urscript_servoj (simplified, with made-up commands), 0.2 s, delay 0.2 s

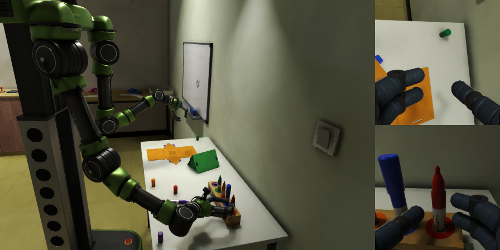R joints 21 12 58 84 -78 -14, 664 -240 844, 93 32 -17, 33 -94 6, 29, tips 0 -23 145, 12 22 146, -12 23 146. L joints 36 -10 126 23 -52 137, 478 470 980, 41 35 -84, 90 -2 43, 29, tips 0 24 145, 12 -22 146, -12 -22 146. Torso joints 654. Base. Camera 469 -1006 1458, 3 94 -34, 100 -2 3
right: servoj([0.3741, 0.2118, 1.0198, 1.4647, -1.3634, -0.2479])
right: rq_move(197)
right: set_thumb([0.000, -0.023, 0.145])
right: set_index([0.012, 0.022, 0.146])
right: set_middle([-0.012, 0.023, 0.146])
left: servoj([0.6216, -0.1729, 2.2062, 0.4073, -0.9014, 2.3923])
left: rq_move(196)
left: set_thumb([0.000, 0.024, 0.145])
left: set_index([0.012, -0.022, 0.146])
left: set_middle([-0.012, -0.022, 0.146])
set_torso([0.654])
set_base([0.000, 0.000, 0.0000])

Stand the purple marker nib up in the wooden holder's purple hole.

right: servoj([0.2625, -0.0318, 1.6200, 1.0653, -1.3690, 0.6237])
right: set_index([0.012, 0.023, 0.146])
left: servoj([0.6199, -0.1718, 2.2046, 0.4052, -0.9010, 2.3938])
left: set_thumb([0.000, 0.024, 0.146])
left: set_index([0.012, -0.023, 0.147])
left: set_middle([-0.012, -0.023, 0.147])
set_base([0.000, 0.000, -0.0002])
